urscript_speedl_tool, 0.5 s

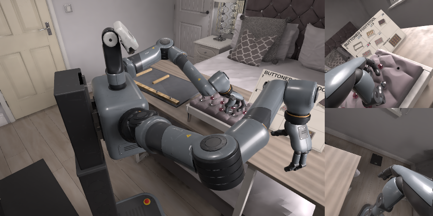R 406 524 512, -16 89 42, 34 45 -83, 96, tips 17 -13 122, 29 102 125, 6 107 124, -18 107 121. L 345 613 857, 1 100 0, -89 2 -45, 15, tips 17 -25 107, 26 -68 109, 6 -44 69, -13 -41 62. Base. Camera 767, -1 56 83, 100 2 0

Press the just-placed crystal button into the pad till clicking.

speedl(in_tool([0.000, 0.000, 0.000, 0.00, 0.00, 0.00]), a=5) # right
rq_move(0) # right
set_thumb([0.000, 0.000, 0.000]) # right
set_index([0.000, 0.000, 0.000]) # right
set_middle([0.000, 0.000, 0.000]) # right
set_ring([0.000, 0.000, 0.000]) # right
speedl(in_tool([-0.001, -0.028, 0.027, 0.00, -0.02, 0.00]), a=5) # left
rq_move(215) # left
set_thumb([0.000, 0.000, 0.000]) # left
set_index([0.000, 0.000, 0.000]) # left
set_middle([0.000, 0.001, 0.010]) # left
set_ring([0.001, 0.001, 0.006]) # left
set_base([0.000, 0.000, 0.000])
